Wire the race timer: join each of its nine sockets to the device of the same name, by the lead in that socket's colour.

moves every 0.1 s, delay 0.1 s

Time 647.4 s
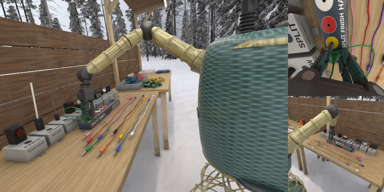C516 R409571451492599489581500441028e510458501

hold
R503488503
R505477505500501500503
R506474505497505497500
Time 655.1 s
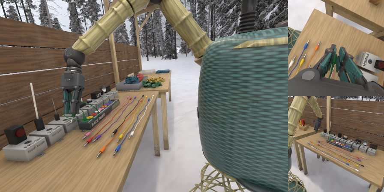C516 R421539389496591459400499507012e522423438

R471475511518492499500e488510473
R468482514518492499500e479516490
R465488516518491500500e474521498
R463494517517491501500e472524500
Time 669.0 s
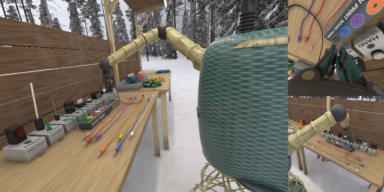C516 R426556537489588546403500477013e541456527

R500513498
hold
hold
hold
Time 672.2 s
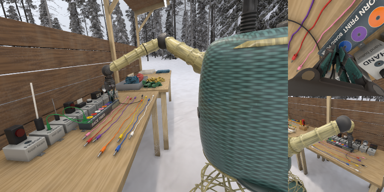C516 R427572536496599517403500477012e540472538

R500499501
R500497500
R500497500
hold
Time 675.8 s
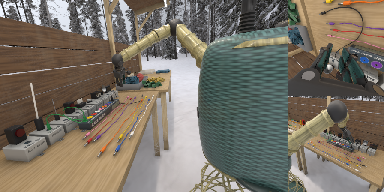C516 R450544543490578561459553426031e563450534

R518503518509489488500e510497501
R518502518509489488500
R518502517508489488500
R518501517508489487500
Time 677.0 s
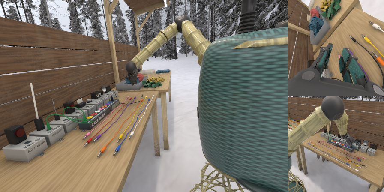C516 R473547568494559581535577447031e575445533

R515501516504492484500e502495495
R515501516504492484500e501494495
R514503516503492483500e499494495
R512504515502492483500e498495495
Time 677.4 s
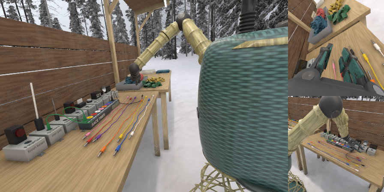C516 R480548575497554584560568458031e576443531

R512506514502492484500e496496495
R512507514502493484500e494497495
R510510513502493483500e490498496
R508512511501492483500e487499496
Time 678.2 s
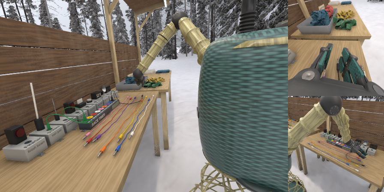C516 R488558587503549587593529480031e568441527

R499520502500492483500
R497520501500493484500e474508497
R497520500500496490500e480511502
R498519500500498496500e486511504
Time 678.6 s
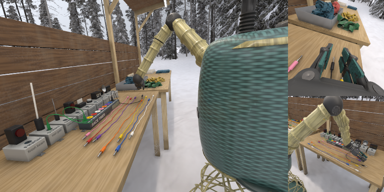C516 R488567589506547588600504491031e556444525

R499511500
hold
R500498498500500500500
R501499499
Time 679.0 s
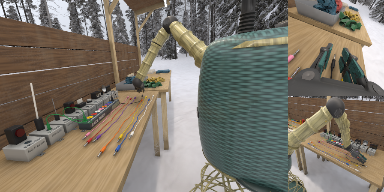C516 R487572589506547588600500493031e552447526

hold
hold
R502508500500501500490
R504516500
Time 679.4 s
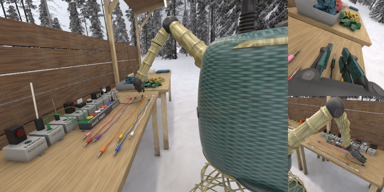C516 R487572589506547588600500493031e552447526

R502519500e492513507
R501518500e493513507
R500514500e493511505
R500511499e494508504
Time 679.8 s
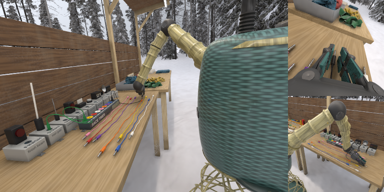C516 R488580589507547588600500492021e549451528

R500506499e497504502
Re499502501
hold
hold
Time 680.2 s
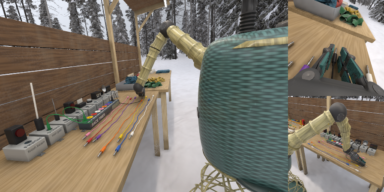C516 R488582589507547588600500492021e547453529

R501502499499500500490
R501502499499500500490
R500502499500500500490
R500502500500500500493
R500502500499500500493
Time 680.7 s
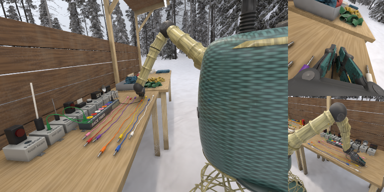C516 R488583589507546588600500492013e547453529

R500502500499500500494
hold
hold
hold
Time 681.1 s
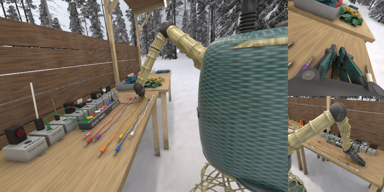C516 R488583589507547588600500492012e547453529

hold
R497490499497500500500
R494478498494500500500e518484495
R492465497490501500500e529479496
R491459497486502501500e536478497
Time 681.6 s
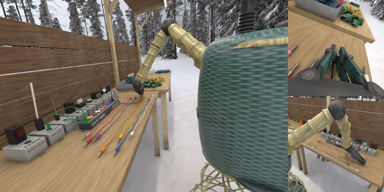C516 R486577589508552585600499492012e550450528

R489456499484503501500e539481498
R488453500482504501500e537487501
R487452500482505501500e532493504
R485453500483506502500e523499506
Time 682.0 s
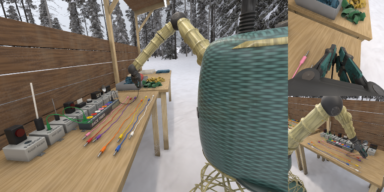C516 R481557588511572569599498487012e567442528

R482455499483508502500e512504506
R479458497483509501500e500507506
R473463494484509501500e488508504
R469468492485510502500e478509502
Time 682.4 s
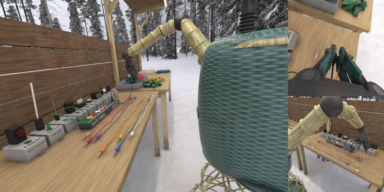C516 R473537588516588546597495476012e573443530

R464475490486511503500e470511501
R461482488486512504500
R459490486487512504500
R458495484488513505500
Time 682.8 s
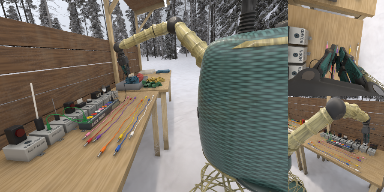C516 R457527583518596522592492461012e560448531

R458498484488513506500
R459499484489513507500
R460499483490514509500
R460499482491514510500
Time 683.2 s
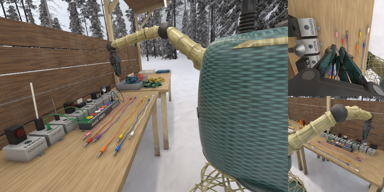C516 R439526576511599501583491445012e544455529

R461499481491513511500e485515502
R461501480492513511500e489513503
R462503480492513512500
R463505480492512513500
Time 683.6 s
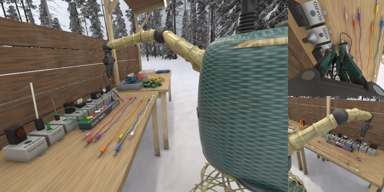C516 R421526567495599487572495430012e536461529

R466514480492511514500
R470524483492510515500
R478536487492509515500
R487544492493508514500
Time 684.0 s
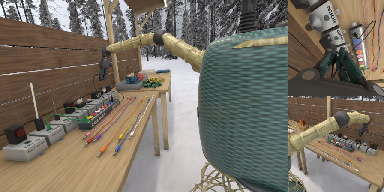C516 R407534559472593477561498420012e535466531

R494543495495505509500
R498538497498502504500
R500530498
R501522499
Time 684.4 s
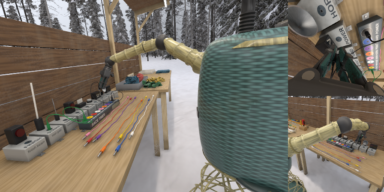C516 R404552557461588473556499417012e539473538

R501512500
hold
hold
hold
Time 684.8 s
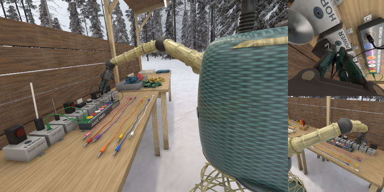C516 R404556558461588474556500417012e538476539

hold
R503507499
R506514499
R504514499
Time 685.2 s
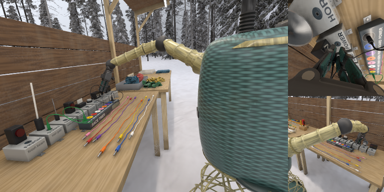C516 R405558558461588474556500417012e539476539

R501510500
R500508499
R501507499
hold
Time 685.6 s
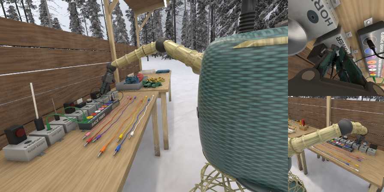C516 R406563557461588474556500417012e539478541

hold
hold
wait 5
R501503499503500494500e490498493
R501507499507500489500
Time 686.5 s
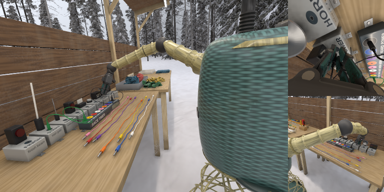C516 R406564558461588474556500417012e539478541

R500510498509499487500
R500511499509499486500
R501511499509500485500
R500515499509500485500
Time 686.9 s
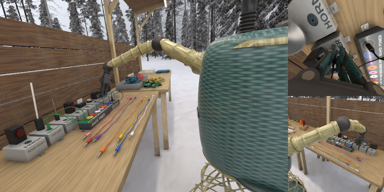C516 R406565557475596484556500417013e529475533

R501520500506500489500
R501522500
R502518500
R502516500
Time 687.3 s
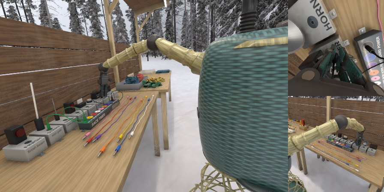C516 R405568557486599491556500417013e522474527

hold
hold
hold
R501506500
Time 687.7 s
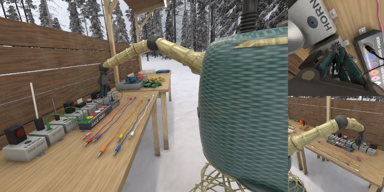C516 R405568557486599491555501417012e522474527

R501497500
R501496499
R501496499
hold
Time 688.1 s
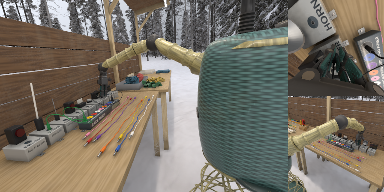C516 R405568557489599492556500417012e521474526

hold
R502496499500500500512
hold
hold
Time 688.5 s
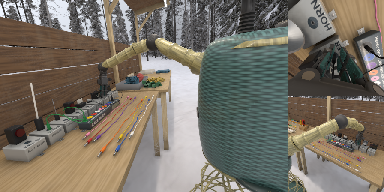C516 R406567557489599492556500417025e521473526

hold
hold
hold
hold
R503488502500500500505
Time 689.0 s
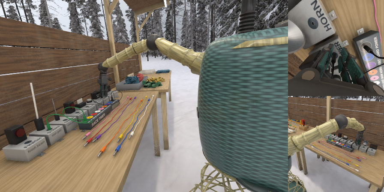C516 R406567557489599492556500417025e521473526

R507476505501499500500
R511465507503495496500
R513459508505491491500
R517461510506489489500
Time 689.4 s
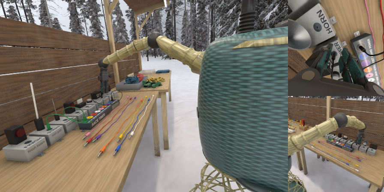C516 R409557560491599494558500419030e523469525

R525464513507487488500e503486492
R533472514508486488500
R537482513509486489500
R538493511510486490500
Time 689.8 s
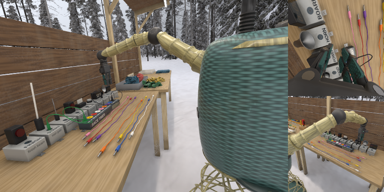C516 R419543565508600504572497431030e525462521

R538501509511487490500
R537506508512487491500
R535508507514487492500e519478494
R534509506515488493500
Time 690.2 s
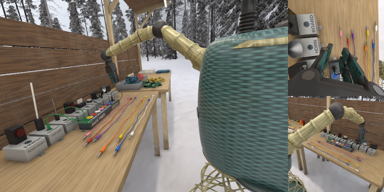C516 R435542570518596523584497446030e534452520

R533510506515489493500
R530512504515490494500
R528515503516491494500
R525518502517491494500
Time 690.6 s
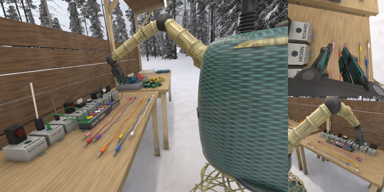C516 R449547572520586547592499461030e540443515

R521521500517492495500e485490476
R516524499517493495500e476496474
R512528499518494495500e464503470
R506530497518495495500e455511468
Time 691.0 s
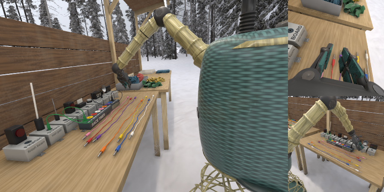C516 R459556573519569569596501473030e534438504

R502529495517496495500e452518470
R500526496513498496500e461520480
R499522498507499498500
R500513500503499499500
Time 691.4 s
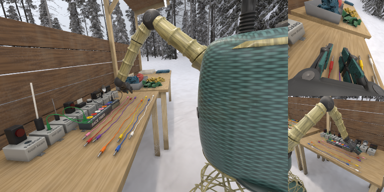C516 R460569572518549585598500479030e516444492

hold
hold
hold
hold
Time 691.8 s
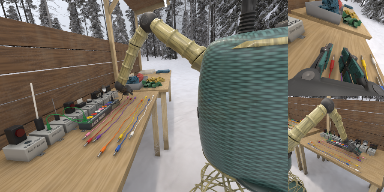C516 R460572572518547587598500480030e513447491

hold
hold
hold
R500500500
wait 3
R501508498500500500492
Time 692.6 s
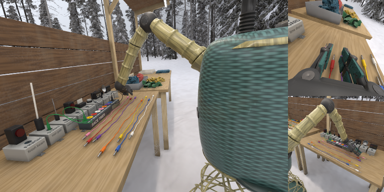C516 R460572572518547587598500480030e513447491

R501517497
R501520497
R501518499
R500513499e495510505
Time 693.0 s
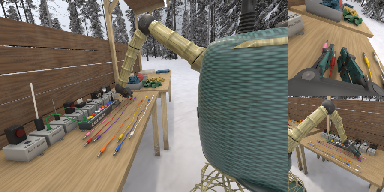C516 R461578571518547586598500480022e509451491

R500510499
R500506500
hold
hold
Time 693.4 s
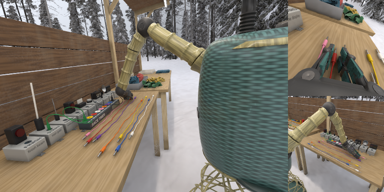C516 R461582571518546587598500480022e507454492

R500503500499500500490
R500503500499500500490
R501503501499500500482
hold
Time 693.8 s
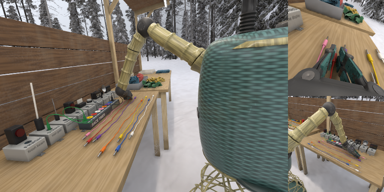C516 R461582571518547587598500480013e507454492

R501503501500500500500
hold
hold
hold
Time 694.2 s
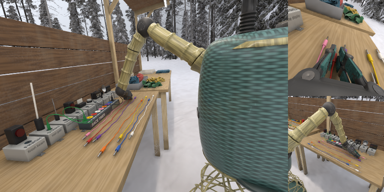C516 R461582571518547587598500480012e507454492

R499492497498500499500
R496479493496500499500
R494465491493500498500e524475502
R494458489490501497500e532472508
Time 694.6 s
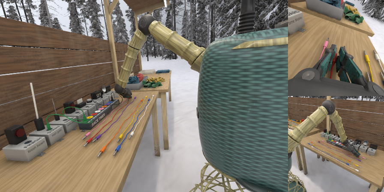C516 R459577569518550585598498480012e510450491

R492454489488502497500e537473510
R491451489487503497500e537477511
R490449487486504497500e534481512
R488449485486504498500e529486511
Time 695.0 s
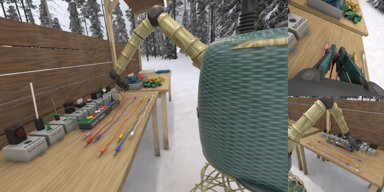C516 R456556564523564574597489478012e525439495

R485452481486505498500e521491508
R483456476486506498500e511496505
R479463469486507499500
R477471463486507500500
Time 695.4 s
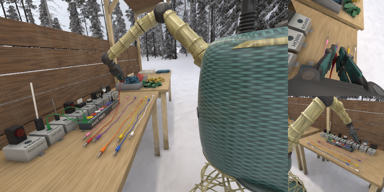C516 R449536555530577556595482474012e535434499

R475482459486508501500
R475490458487509502500e486509500
R475495458487509503500e487510501
R476498457487509504500e488509501
